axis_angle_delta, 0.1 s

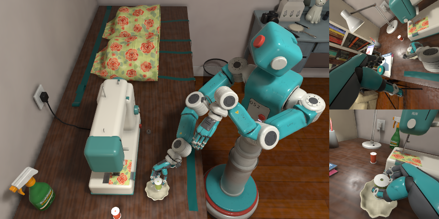R 553 -107 79, 57 45 -69, 67 -74 7, 15, tips 10 13 81, 10 46 82, 4 29 44, -6 28 38, -14 27 35. L 414 -39 303, 0 0 -100, -100 0 0, 63, tips 10 8 81, 14 -69 82, 3 -70 83, -8 -70 80, -19 -69 68. Camera 843 225 987, -47 -48 -74, -72 70 0

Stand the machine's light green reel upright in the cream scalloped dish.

right position: 0.0 -0.1 -0.2; rotation: -0.14 0.36 -0.92 0.1; gripper: 0.0; thumb: 0.1 0.5 -0.1; index: 0.1 -0.5 -0.1; middle: 0.0 0.0 0.0; ring: 0.0 0.0 0.0; little: 0.0 0.0 0.0
left position: 0.0 0.0 0.0
